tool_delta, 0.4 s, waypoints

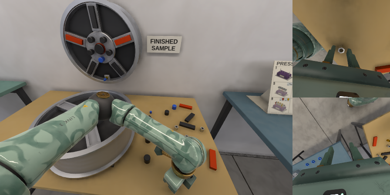R 494 246 18, 0 100 1, -93 0 36, 50. L 111 499 165, 0 100 0, 76 0 65, 36. Base. Head 21 34. Camera 528, 0 56 83, 100 0 0

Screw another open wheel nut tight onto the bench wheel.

R500500500500501500500 L500500505500500500500 B500500500 E500500
